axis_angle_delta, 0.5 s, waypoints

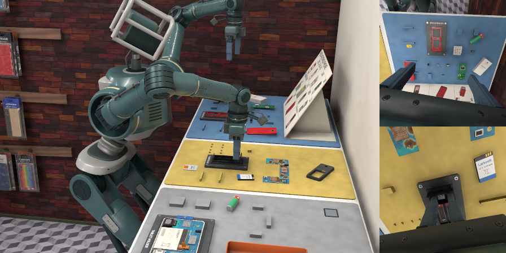R 455 -116 38, 0 0 -100, 19 -98 0, 21. L 299 353 269, 0 0 -100, 0 100 0, 110. Base. Camera 847 -1587 716, -33 87 -36, 93 36 0

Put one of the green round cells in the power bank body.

right position: 1.2 -4.8 5.0; rotation: 0.01 0.05 -1.00 2.3; gripper: 6.4
left position: 0.0 0.0 0.0
base: 0.0 0.0 0.0
